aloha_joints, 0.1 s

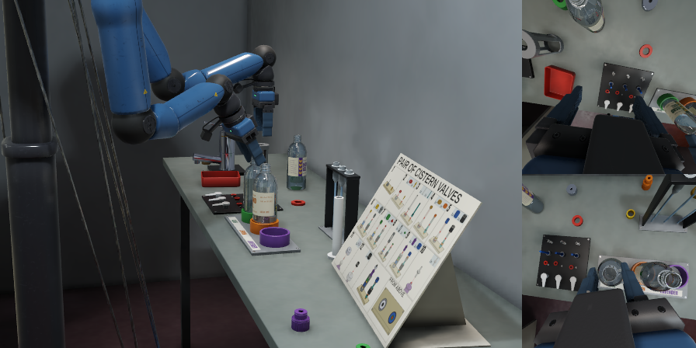R joints -42 1 105 -13 -79 26, 455 55 1005, 48 13 -87, 26 -97 0, 44. L joints 14 22 87 0 -110 -14, 551 330 1036, 0 0 -100, 0 -100 0, 94. Torso joints 845. Base. Camera -9 -1713 1383, 26 94 -23, 97 -26 2
[0.238, 0.391, 1.521, 0.000, -1.912, -0.238, 1.00, -0.734, 0.019, 1.828, -0.233, -1.377, 0.461, 0.46, 0.845, 0.000, 0.000, 0.000]

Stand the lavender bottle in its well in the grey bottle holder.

[0.238, 0.391, 1.521, 0.000, -1.913, -0.239, 1.00, -0.734, 0.020, 1.829, -0.232, -1.378, 0.460, 0.46, 0.845, 0.000, 0.000, 0.000]
